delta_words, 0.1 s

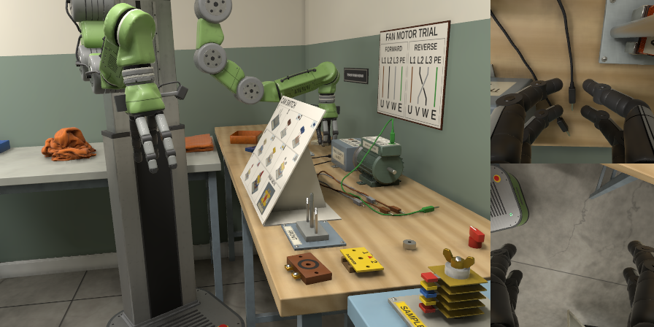R -190 186 812, 9 100 -3, 42 -7 -90, 126, tips 18 -74 147, 18 74 147, -18 74 147, -18 -74 147. L 300 317 1570, 0 100 0, -14 0 99, 22, tips 18 19 147, 18 -19 147, -18 -19 147, -18 19 147. Base. Camera 381, -1 24 97, 100 4 0

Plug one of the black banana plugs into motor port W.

R right 0 tipaway 0r500500500 L left 2 down 27 near 1 ccw 1 close 1t500499500i500501500m500500500r500500500 B500500500
